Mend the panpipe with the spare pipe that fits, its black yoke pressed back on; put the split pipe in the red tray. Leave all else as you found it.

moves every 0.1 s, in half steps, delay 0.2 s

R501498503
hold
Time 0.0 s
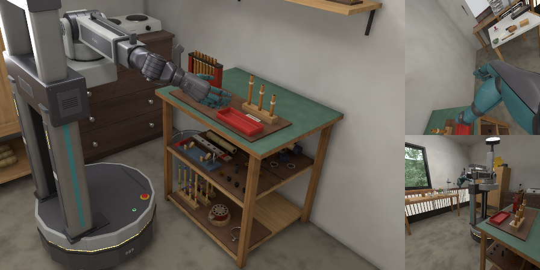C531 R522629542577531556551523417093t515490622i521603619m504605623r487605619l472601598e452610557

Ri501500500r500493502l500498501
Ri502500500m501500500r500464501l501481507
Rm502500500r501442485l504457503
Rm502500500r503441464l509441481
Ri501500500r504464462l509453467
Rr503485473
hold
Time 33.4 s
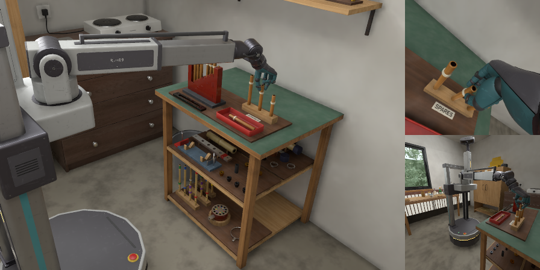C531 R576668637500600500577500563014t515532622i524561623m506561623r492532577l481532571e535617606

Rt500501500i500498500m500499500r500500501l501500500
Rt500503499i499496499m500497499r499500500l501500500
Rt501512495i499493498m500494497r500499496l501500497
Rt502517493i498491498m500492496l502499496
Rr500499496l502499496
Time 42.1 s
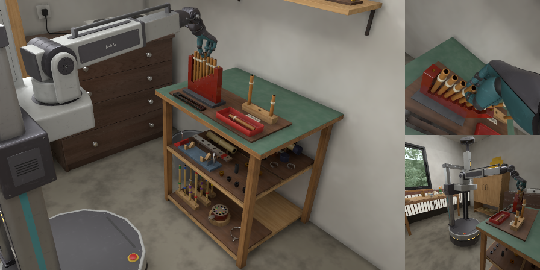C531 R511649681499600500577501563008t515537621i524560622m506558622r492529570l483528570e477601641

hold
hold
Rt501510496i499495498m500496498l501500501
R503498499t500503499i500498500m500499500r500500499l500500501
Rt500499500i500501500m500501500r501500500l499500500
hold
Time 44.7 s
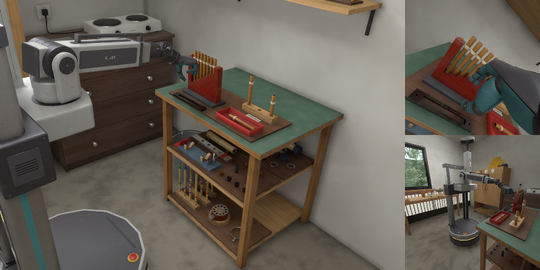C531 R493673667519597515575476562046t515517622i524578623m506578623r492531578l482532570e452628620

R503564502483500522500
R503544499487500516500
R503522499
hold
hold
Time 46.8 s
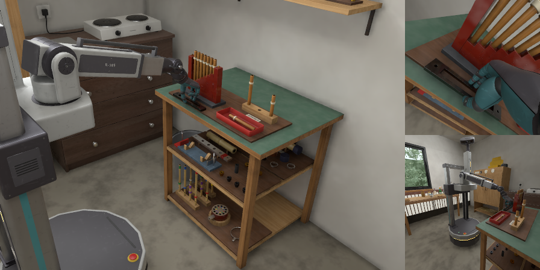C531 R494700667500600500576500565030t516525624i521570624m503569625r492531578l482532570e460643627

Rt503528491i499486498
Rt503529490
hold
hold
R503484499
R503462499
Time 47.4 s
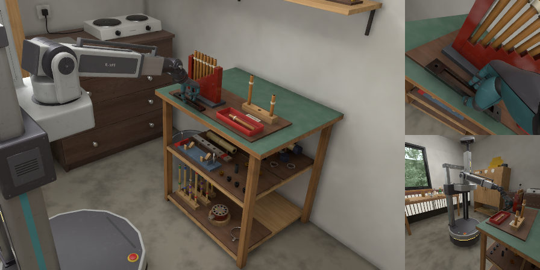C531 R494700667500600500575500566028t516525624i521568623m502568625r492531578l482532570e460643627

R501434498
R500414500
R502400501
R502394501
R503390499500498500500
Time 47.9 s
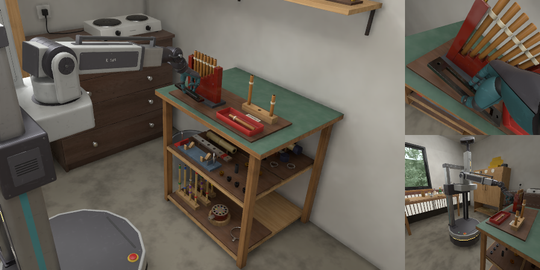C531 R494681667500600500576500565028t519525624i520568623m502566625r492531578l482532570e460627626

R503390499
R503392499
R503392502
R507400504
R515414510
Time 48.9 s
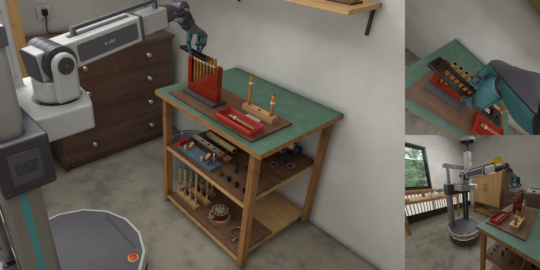C531 R503639674500600500575500566028t519525624i520568623m502566625r492531578l482532570e469592634

R541508532
R522504517
hold
hold
hold
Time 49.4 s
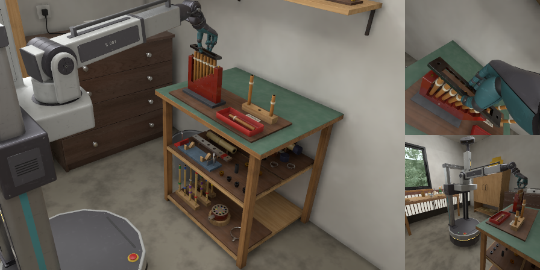C531 R512641682500600500575500566028t519525624i520568623m502566625r492531578l482532570e477593642

R503504499502488501500
R504510501501478503500
R506514499501482503500
R503516499
R501518498
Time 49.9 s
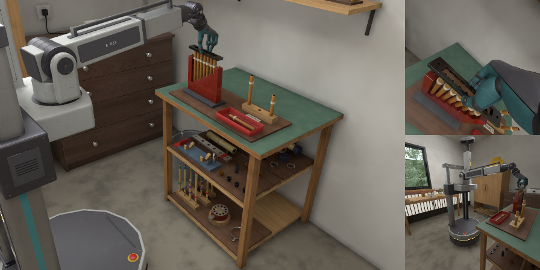C531 R512642682499600500568501573028t519525624i520568623m502566625r492531578l482532570e480595640

R500518500
hold
hold
R501500498
hold
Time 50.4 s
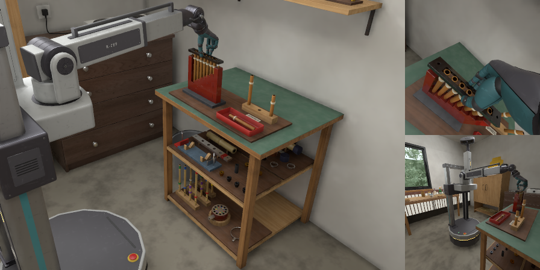C531 R512646682499600500568501574028t519525624i520568623m502566625r492531578l482532570e480598640

R503502499
R503508499497500501500
R501516498
R501518498499502502500
R501516498
R503514499
R503512499
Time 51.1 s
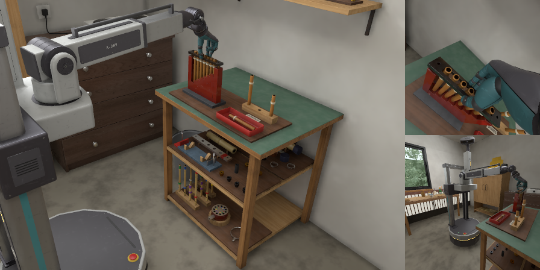C531 R512649682498600499568502573028t519525624i520568623m502566625r492531578l482532570e480600640

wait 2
Rt497507498i500491498m501488495
R500500500t499502500i500497500m500496499
Rt500501500i500501500m500501500
Rt500501500
Ri500502500m500502500
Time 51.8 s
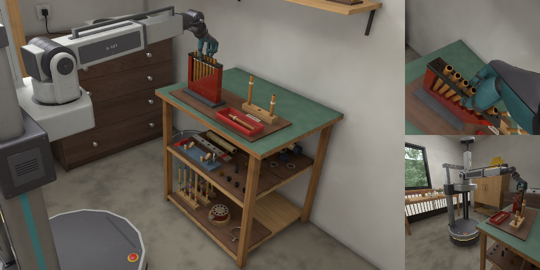C531 R512651682498600499568502573031t519522625i520568623m502566625r492531578l482532570e481602641

R501498498500502500500t500500499
R501494498499514497500t501498500i499503500m500503500
R499490497501526496500t499496498i500505499m501505499
R499488497499522497500t498496498i502506499m502507498
R499490497t497498498i503504499m503505498
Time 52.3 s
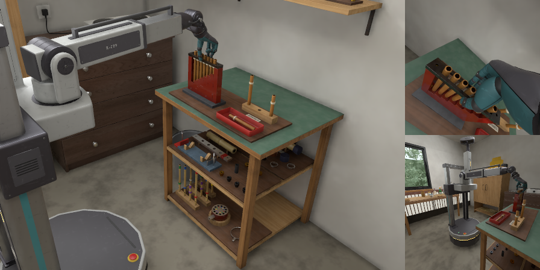C531 R512650682499600499575501566037t519520624i520573624m502571624r492531578l482532570e478601641

R501494498t497500499i503501500m503503499
R501498498t498501500m502500500
Rt499501500i501499500
hold
Rt500502500i500498500m501499500
Rt500506500i500495500m500495500
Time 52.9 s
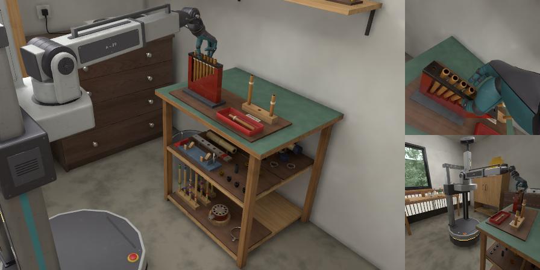C531 R511648681500600499578501563041t515519622i524575623m506575623r492531578l482532570e477600642

Rt500509500i500492500m500492500
Rt500511500i500490500m500490500
Rt500505500i500495500m500495500
Rt500504500i500496500m500496500
Rt500507497i500496499m500496498r500500499
Rt499501500i500499500m500499500r499500500
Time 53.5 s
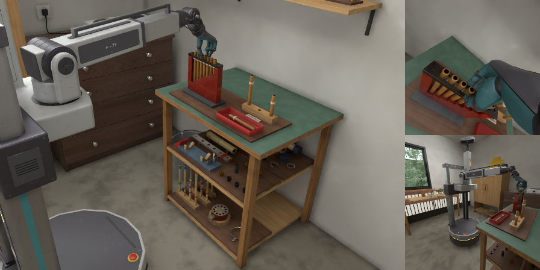C531 R511648681500600499578501563020t516530622i524565623m506565623r492531578l482532570e477600642

Rt500503499i500498500m500498500r500500499
R503504499t501509497i499495499m500495499r500499496l501499497
R503508499t500499500i500501500m500501500r500500499l501500500
R500512500t499496501i500502500r500500501
R500514500m500503501l500501502
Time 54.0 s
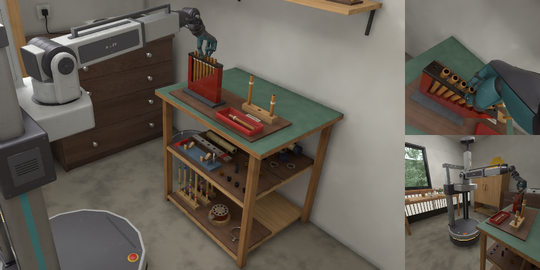C531 R512649681500600499578501563010t516536620i523561622m506560622r492531576l482532569e477600642

R501518498t499496502m500504502
R503524499i500502501
R503528499t500502500i500499500m500501500r500500498l501500499
R503528499t501506498i500497499m500498499r500499496l501499496
R503530499r500499496l502499496
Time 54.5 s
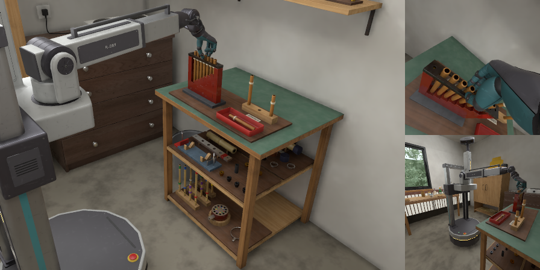C531 R511649681500600500578500563012t515535621i523562623m506561622r492531578l482532570e477601642

R503530499499500502500m500498500r500499496l502499496
Rt501509497i499496499m500497499r500499496l502500496
Rt501513496i499494499m500496499r500499496l501499496
R502526501t501510497i499495499
R501512498t500503499i500499500m500499500r500500501l500500501
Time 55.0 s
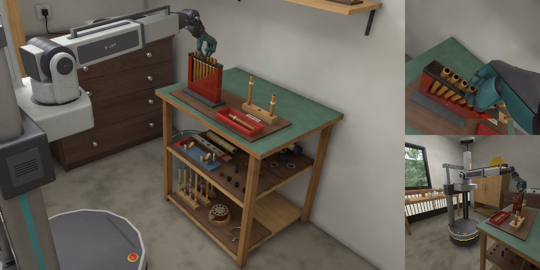C531 R511649681500600501578499563010t516536620i523562622m506560621r492530573l483531564e477602642

R501494498t500499500i500501500m500502500r500501502
R501472498t500498500i500502500r500501502l500500502
R499452497500500500500t500498500i500502500m500502500l500500502
R495444489504500493500i500502500m500502500
R487446480508500488500t500493501i500506500m500507501r500500502l500501503
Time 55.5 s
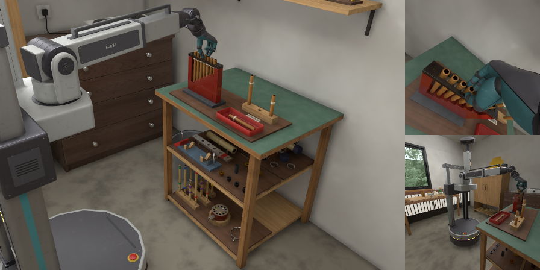C531 R512646681500600500578500563013t515534620i523563622m506561621r492530573l483531564e476596641

R477454466515500481500t500489501i500510500m500511501r499501503l499501504
R471458457521500476500t500487501i500513500m500513501l499501504
R467462452522500474500t500487501i500513501m500513501r500500502
R469466453522500474500t500488501i500510501m500511501r500500501l500501502
R475474462517500478500l500501502
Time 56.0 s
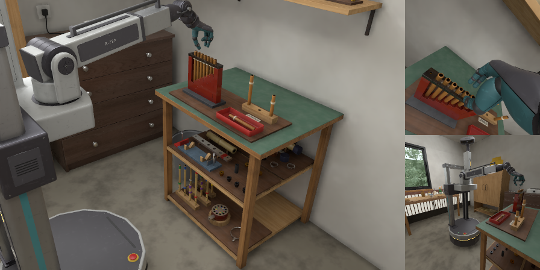C531 R506632674515598512576480562038t515522621i523576623m506574622r491531577l482531568e462592626

R484482473512500486500m500503500
R494492487506500494500
R501498496
hold
hold
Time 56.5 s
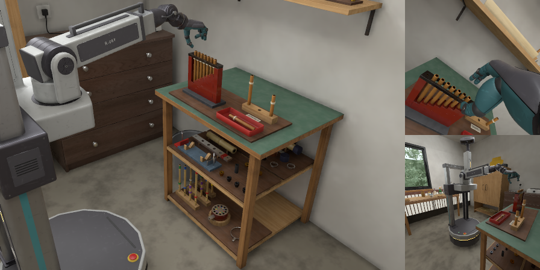C531 R502627667529593523572463559056t515512622i523584623m506583623r491531578l482532570e454594617

hold
hold
hold
hold
hold
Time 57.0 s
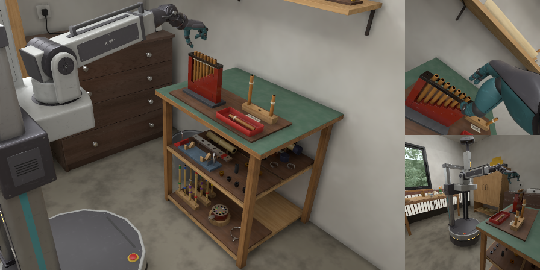C531 R502627667528593523572463559057t515512622i523584623m506583623r491531578l482532570e454594617

hold
hold
hold
hold
hold
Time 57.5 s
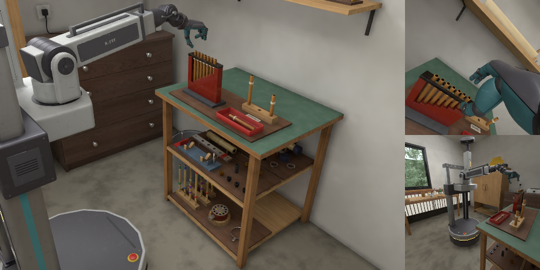C531 R502627667528593523572463559057t515512622i523584623m506583623r491531578l482532570e454594617

done
